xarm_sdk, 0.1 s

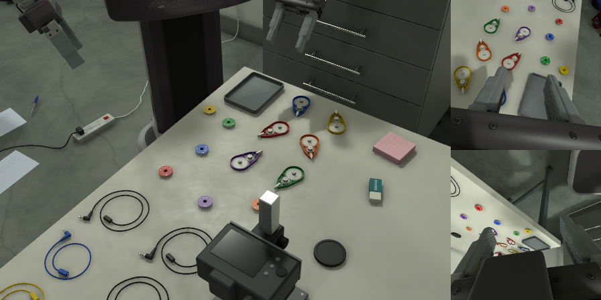R 351 -311 171, 24 37 -90, -97 1 -26, 94. L 429 111 146, 55 -57 -61, -70 -71 3, 54. Camera 1347 -279 777, -70 19 -69, 30 95 -4
right.set_servo_cartesian([351.5, -311.5, 170.8, -164.1, 21.1, -84.9])
right.set_gripper_position(850)
left.set_servo_cartesian([429.3, 110.8, 146.1, 177.7, -52.3, -42.8])
left.set_gripper_position(488)

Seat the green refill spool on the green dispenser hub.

right.set_servo_cartesian([351.5, -311.6, 170.8, -164.0, 21.1, -84.9])
left.set_servo_cartesian([438.5, 84.4, 133.7, 178.8, -50.6, -45.7])
left.set_gripper_position(363)
